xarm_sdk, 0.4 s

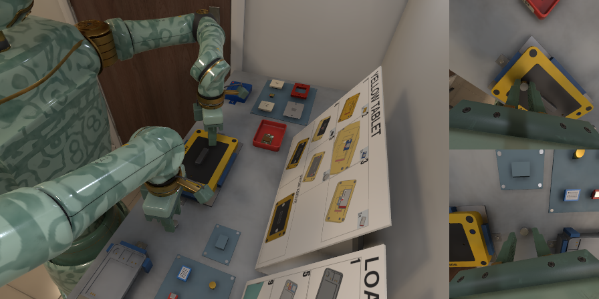R 435 -58 39, -1 0 -100, 14 -99 0, 34. L 430 206 43, -1 -1 -100, 44 -90 1, 17. Camera 646 -330 565, -23 68 -70, 95 31 -1
right.set_servo_cartesian([435.4, -58.3, 39.2, -179.9, 0.4, 8.0])
right.set_gripper_position(262)
left.set_servo_cartesian([429.6, 205.9, 42.5, 179.7, 1.1, 26.1])
left.set_gripper_position(129)

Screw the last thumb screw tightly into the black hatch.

right.set_servo_cartesian([435.3, -58.3, 39.2, -179.9, 0.4, 8.0])
left.set_servo_cartesian([429.9, 205.8, 43.1, 179.1, 0.4, -23.8])
left.set_gripper_position(67)
